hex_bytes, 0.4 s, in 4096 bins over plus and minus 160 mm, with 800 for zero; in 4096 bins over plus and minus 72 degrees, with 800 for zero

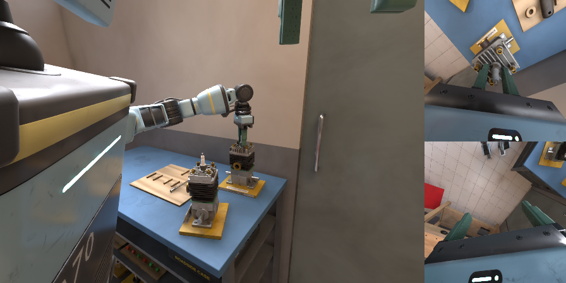R 96 -44 195, 0 100 0, -14 0 99, 110. L 120 271 856, -1 100 0, -18 0 98, 29. Base. Camera 489, -1 30 96, 100 4 0

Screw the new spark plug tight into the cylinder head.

8008008008008008000007FE8027FF8048022D9BCA800800800
